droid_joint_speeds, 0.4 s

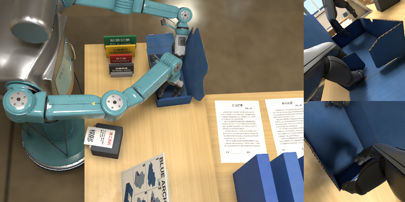R joints 88 -6 -85 48 66 -85 23, 558 -1 81, -35 -39 -85, 79 37 -50, 65, tips 15 19 125, 21 98 126, 4 99 125. L joints 66 22 -39 32 94 -83 -81, 585 206 16, -13 -24 -96, -23 95 -20, 0, tips 22 -42 122, 20 -55 126, 4 -49 122. Torso joints 274. Base. Camera 476 -663 1453, 2 41 -91, 99 10 6

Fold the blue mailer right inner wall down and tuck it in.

[0.00, 0.23, -0.07, 0.48, -0.15, 0.22, -0.44, 0.57, 0.001, 0.007, 0.000, 0.000, -0.041, 0.000, 0.000, -0.036, 0.000, 0.00, 0.00, 0.00, 0.00, 0.00, 0.00, 0.00, 1.00, 0.000, 0.000, 0.000, 0.000, 0.000, 0.000, 0.000, 0.000, 0.000, 0.000, 0.000, 0.000, 0.000]
